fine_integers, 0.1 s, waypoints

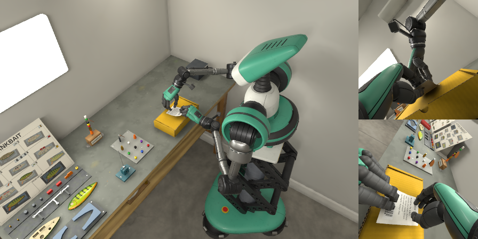R 524 -14 82, -1 -2 -100, 46 89 -2, 16, tips 15 32 124, 21 62 125, 4 62 125, -12 63 122, -28 65 109. L 450 -3 86, 86 -8 -50, -50 8 -86, 0, tips 15 -41 124, 24 -52 125, 8 -52 125, -10 -43 56, -22 -42 51. Base. Camera -87 992 1230, 34 -59 -73, -89 -46 -4
52378,-1416,8177,-7472,-30423,362,1564,1520,3154,12409,2097,6232,12525,396,6205,12518,-1217,6290,12158,-2752,6505,10937,45009,-251,8597,-14869,16949,-9474,0,1516,-4148,12410,2367,-5194,12509,766,-5157,12482,-1034,-4297,5578,-2189,-4160,5099,0,0,0

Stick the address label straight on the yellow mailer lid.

52294,-1343,7575,-7470,-30420,347,1609,1470,3093,12423,2099,6225,12526,394,6198,12521,-1220,6288,12158,-2737,6433,10877,44999,-327,8687,-14745,17036,-9613,0,1667,-5798,11784,2182,-4287,12138,542,-4104,11898,-1056,-4330,5555,-2121,-4072,5155,39,-17,6
